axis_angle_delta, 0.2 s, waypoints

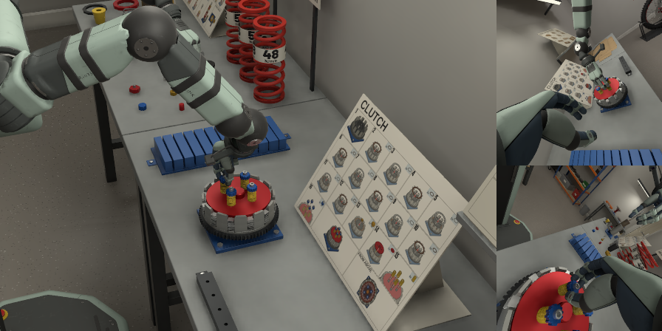R 473 -218 120, -1 0 -100, -9 100 0, 15, tips 12 27 104, 20 55 105, 4 54 104, -8 34 49. L 458 29 253, -5 -26 -97, -51 84 -20, 29, tips 13 -18 105, 20 -60 105, 5 -60 106, -8 -34 55. Base. Camera 95 -1469 1054, 27 78 -57, 94 -33 -1

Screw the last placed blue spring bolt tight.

right position: -0.1 0.0 0.0; rotation: -0.01 -0.01 -1.00 28.0; gripper: 0.0; thumb: 0.2 1.3 -0.5; index: -0.1 -0.6 -0.2; middle: 0.0 -0.6 -0.2; ring: 0.0 0.0 -0.1
left position: 0.0 0.0 0.0; rotation: -0.93 -0.36 0.06 0.1; gripper: 2.9; thumb: 0.0 0.0 0.0; index: 0.0 0.0 0.0; middle: 0.0 0.0 0.0; ring: 0.0 0.0 -0.1
base: 0.0 0.0 0.0
